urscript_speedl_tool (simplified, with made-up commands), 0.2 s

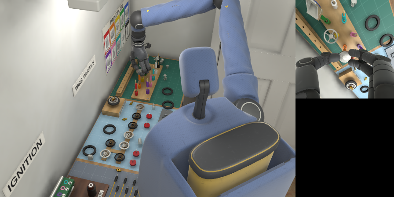R -39 1131 1513, 2 100 1, 62 0 -79, 20, tips 0 -24 158, 15 19 160, -15 20 160. Base. Camera 1249, 1 66 75, 100 -1 0

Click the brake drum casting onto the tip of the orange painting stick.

speedl(in_tool([-0.003, -0.002, 0.023, 0.00, 0.00, 0.00]), a=5)
rq_move(246)
set_thumb([0.000, -0.005, 0.002])
set_index([0.000, 0.000, 0.000])
set_middle([0.000, 0.000, 0.000])
set_base([0.000, 0.000, 0.00])
